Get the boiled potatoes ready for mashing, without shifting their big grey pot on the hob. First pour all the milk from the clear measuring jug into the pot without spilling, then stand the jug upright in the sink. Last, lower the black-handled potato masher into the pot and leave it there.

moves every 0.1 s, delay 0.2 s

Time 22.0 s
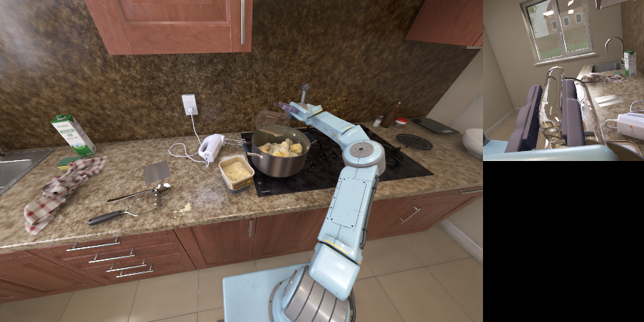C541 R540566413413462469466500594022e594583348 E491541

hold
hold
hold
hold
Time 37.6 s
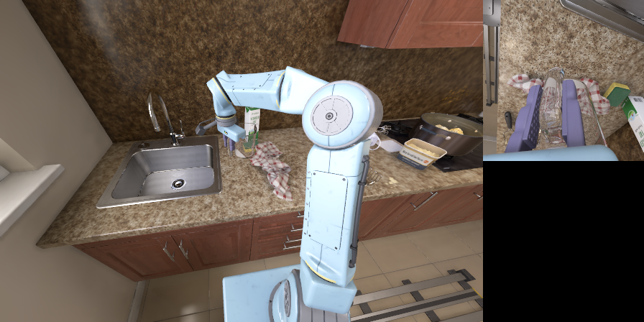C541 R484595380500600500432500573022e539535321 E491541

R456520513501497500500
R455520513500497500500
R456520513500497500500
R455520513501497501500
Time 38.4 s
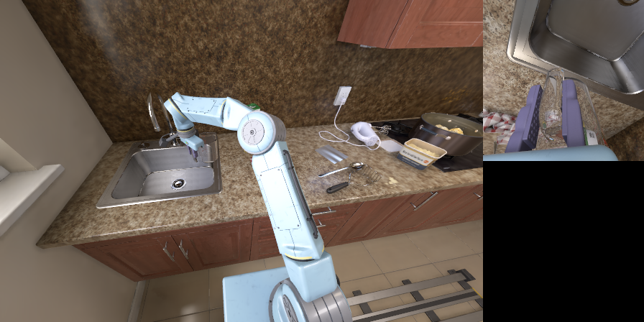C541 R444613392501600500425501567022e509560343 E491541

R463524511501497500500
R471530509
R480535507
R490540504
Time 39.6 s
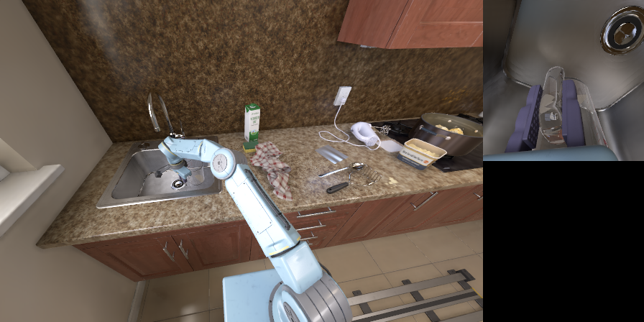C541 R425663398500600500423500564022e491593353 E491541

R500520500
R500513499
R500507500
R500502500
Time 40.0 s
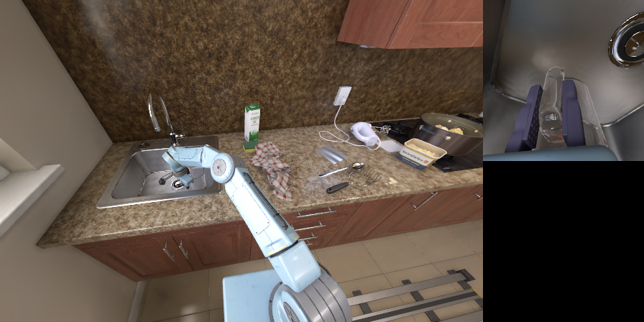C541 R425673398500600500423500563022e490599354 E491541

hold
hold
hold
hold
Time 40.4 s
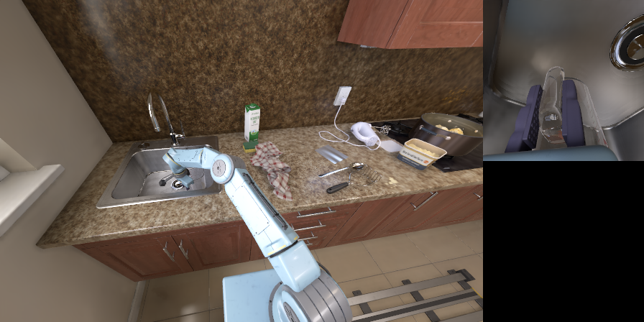C541 R425674398500600500423500563022e490599354 E491541

R500501500
R500504500
R500506500
R500505500
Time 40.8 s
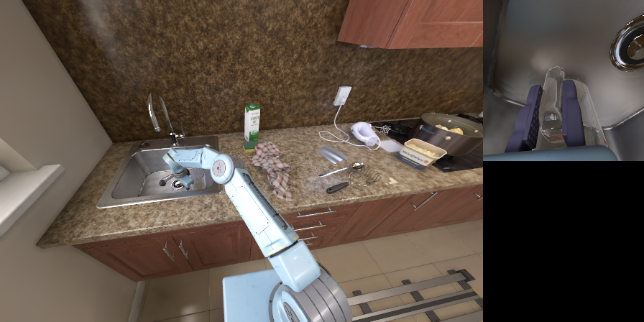C541 R425675398500600500423500563022e490600355 E491541

R500505500
R500505500
R500505500
R501506500
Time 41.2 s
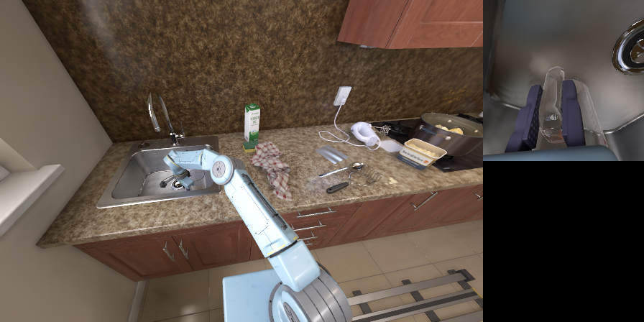C541 R425678398501600500423500563022e489601355 E491541

R500499500
hold
hold
hold
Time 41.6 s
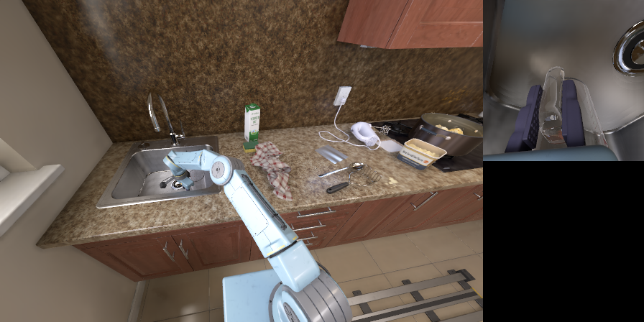C541 R425677398501600500423500563022e489601355 E491541

hold
hold
R499500501500500500520
R499500502
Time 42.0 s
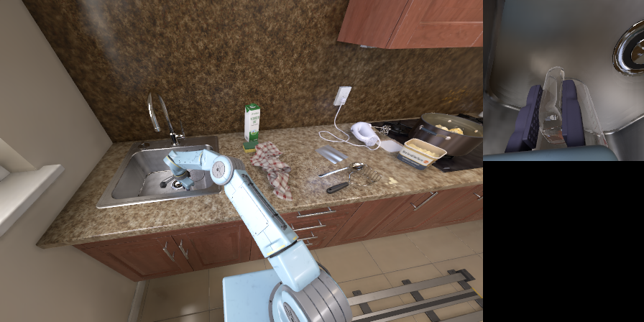C541 R425677398500600500423500563022e489601355 E491541

R499500501
hold
hold
hold
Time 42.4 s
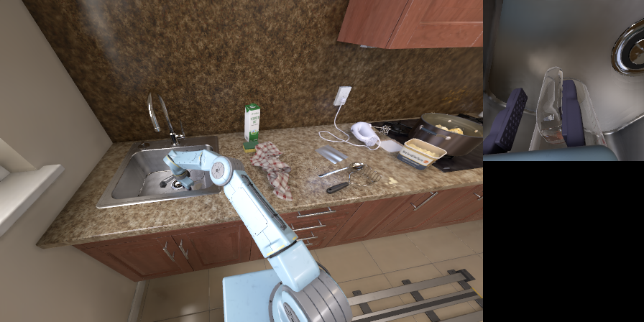C541 R424677398500600500423500563042e489602354 E491541

hold
hold
R500495501
R500489501
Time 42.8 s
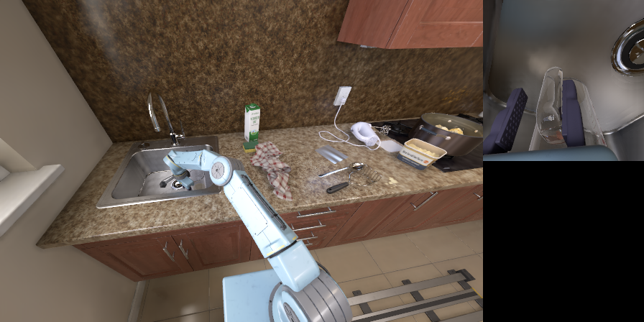C541 R424677398501600500423500563042e489602354 E491541

R500480500
R499472500
R499462500
R500455500
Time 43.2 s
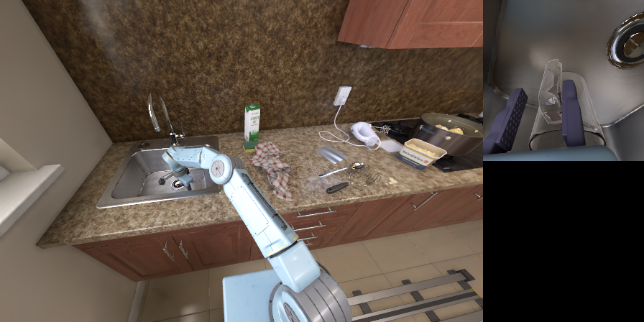C541 R424669399500600500423500563042e489597353 E491541

R501451500
R501450500
R503450499e503480492
R508452498
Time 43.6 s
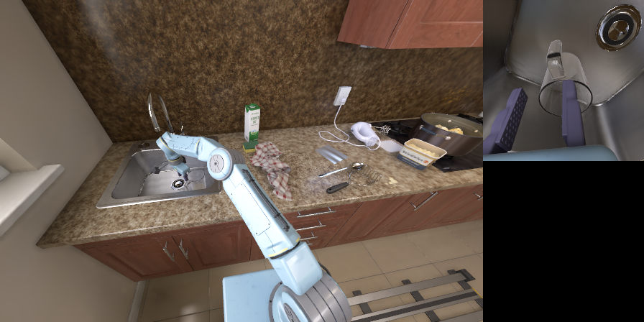C541 R424648399500600500423500563042e489587349 E491541

R517457499
R525464497500501500500
R536474496
R545482496500502500503
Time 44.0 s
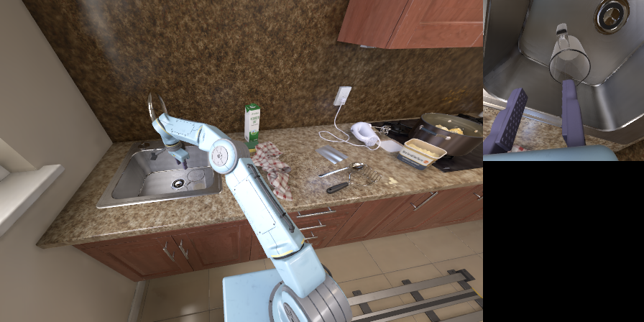C541 R431629398500600500423500564042e495575347 E491541

R549490495500504500500e549467499
R551496495500505500500e549471497
R553499495500504500500e546474494
R553499495499505500500e544476491
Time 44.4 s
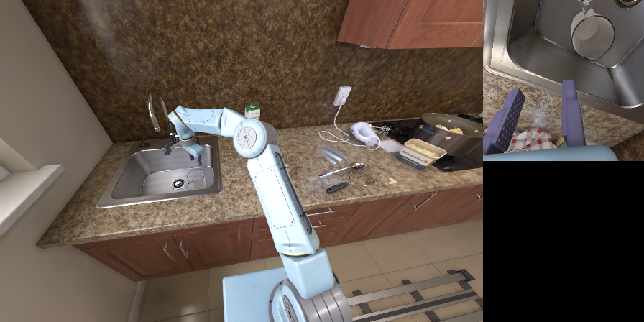C541 R452624396500600501427499568045e516560346 E491541

R552499495499505500500e540479489
R552500495500505500503e538481487
R552500495500505500500e536482485
R552500496500505499503e533484484
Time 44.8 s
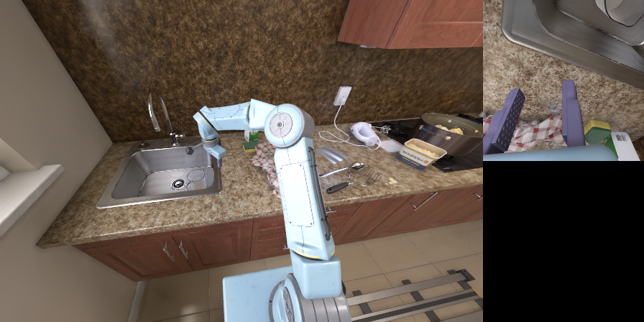C541 R475624393500600500432499573046e535550341 E491541

R552501496499505499500
R552501495499505500500
R553500495500505500500
R553500495500505500503e527488481
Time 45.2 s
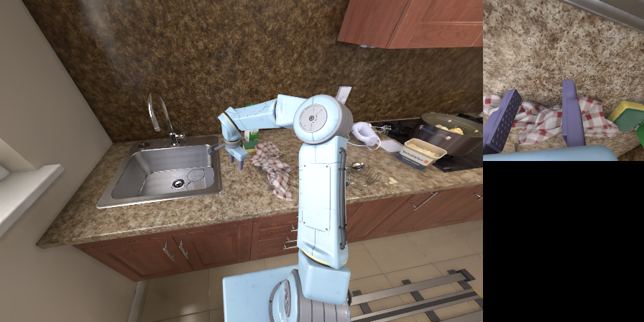C541 R499624391500600500438500578049e549543333 E491541

R552500495500505500500e527491482
R553500496500506500500e524492481
R553500495500506499500e522493481
R553500495499505499503
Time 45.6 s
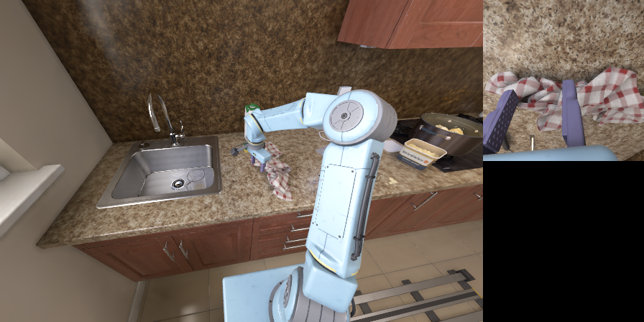C541 R522624388499600501445499583052e560539324 E491541

R553500495499505500500
R553501495500505500500
R553500496500505500500
R552500496500505500500e520500487
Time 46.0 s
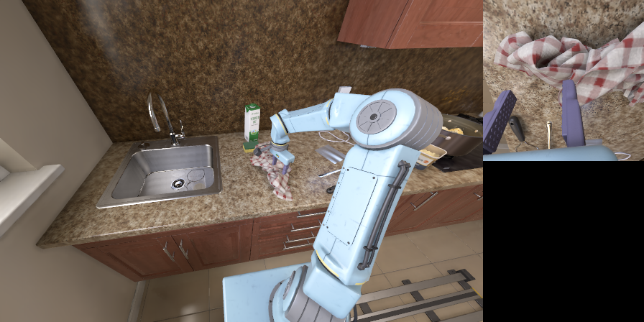C541 R545624386500600500451500587055e569536317 E491541

R552501495500506500500e520501488
R553501495500506500504e518501489
R552500496500505499500e518503490
R552501495500505499505
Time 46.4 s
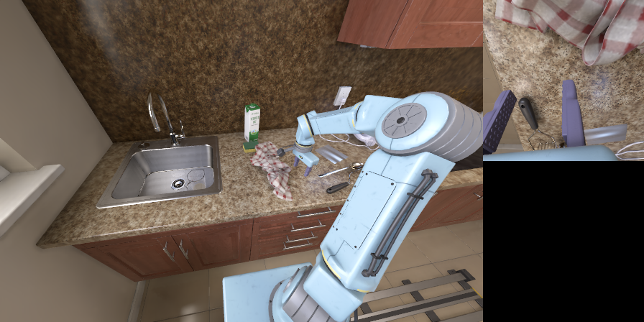C541 R568624384499600500459499591055e577536311 E491541

R551503495500504500500
R548506496500503500500
R546510497
R543513496500502500500
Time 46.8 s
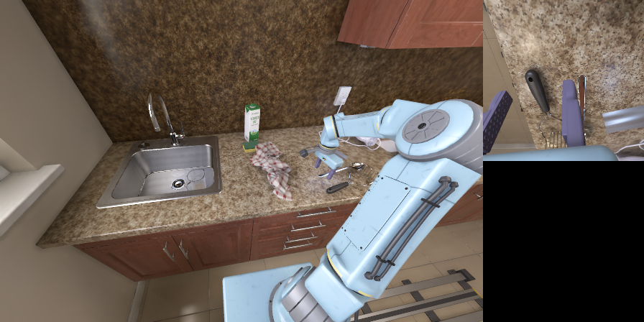C541 R591626381499600500464500593060e585539308 E491541

R536513497e520511500
R530511498e518511500
R521509498e512508500
R512505498e507504500
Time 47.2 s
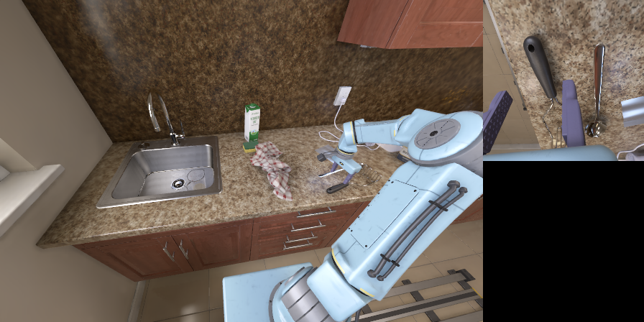C541 R607631380499600500466500594060e593543308 E491541

R506502499
hold
hold
hold
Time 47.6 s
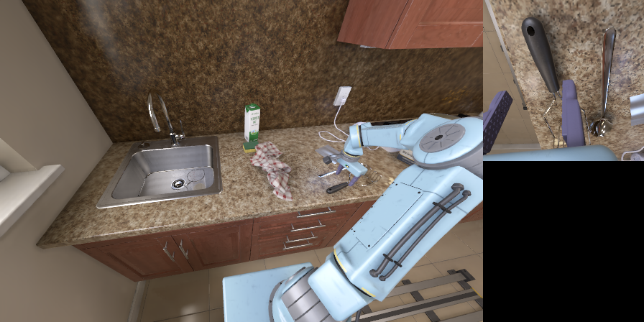C541 R611633379499600500466500594060e595545308 E491541

R502504500500499500497
R504508499500499500491
R506514497
R507518497500499500500
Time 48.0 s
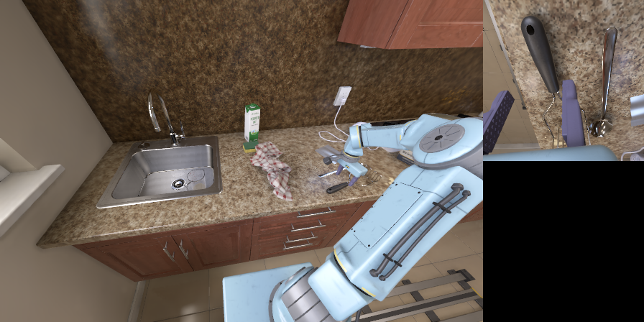C541 R611634379499600500465500594051e596545308 E491541

R506520498
R503520499
R500520499
R500519500
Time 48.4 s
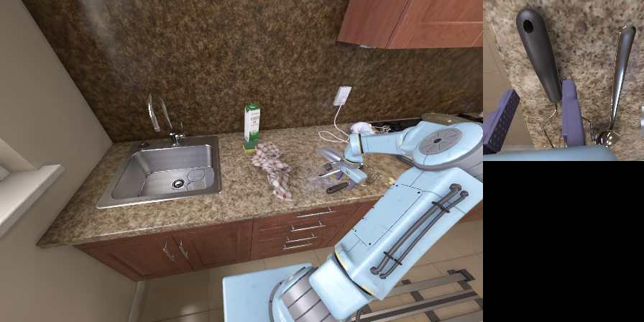C541 R614643378499600500464500593051e599549310 E491541

R500514500
R500509499500500499460
R501504498500500499460
R501501497500500500460
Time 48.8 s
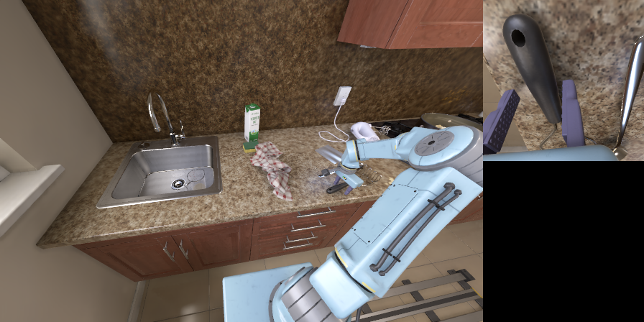C541 R614649378500600500464500593051e601551312 E491541

R501499497500500500460
R501499498
hold
hold
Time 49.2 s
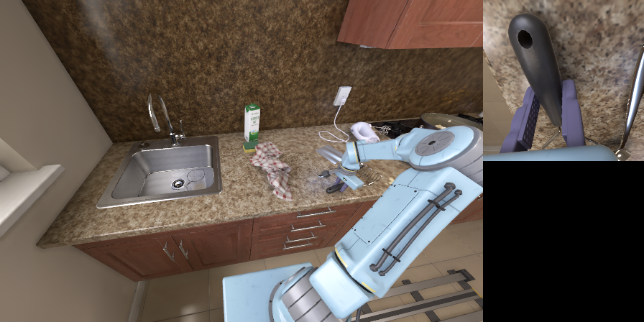C541 R614649377500600500464500593025e601551311 E491541

hold
hold
hold
R500497500e502501498
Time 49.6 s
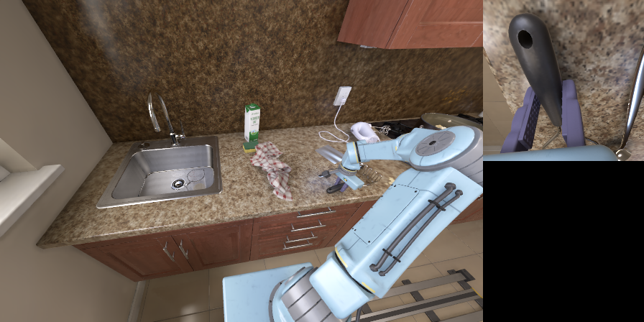C541 R614649376500600500464500593025e601551311 E491541

R500493500
R500485500
R500477500500500500500
R500469500
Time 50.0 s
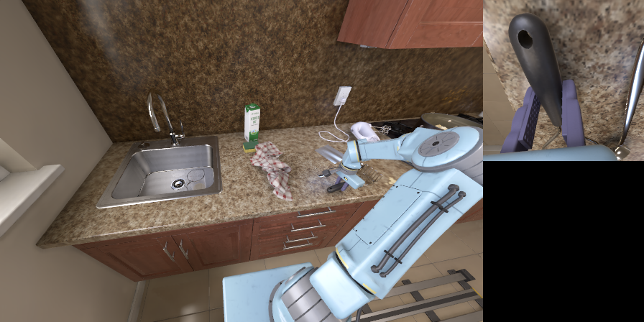C541 R614646377500600500464500593025e601550310 E491541

R500463501500498500500
R499463502500495500500
R498467502500492500500e493492492
R497476504500488500500e498496495
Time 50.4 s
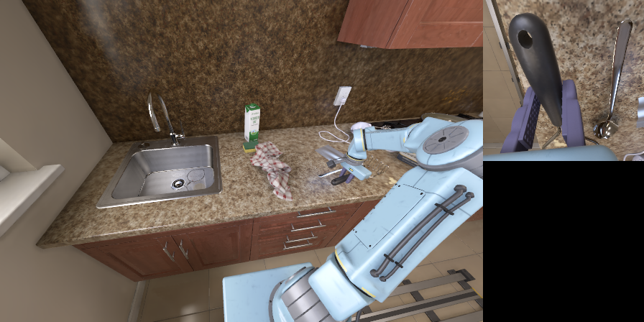C541 R614631377499600500461500592025e596544306 E491541

R497483506500485499500
R497489506500483499500
R496490506500482500500
R496490506500482500500
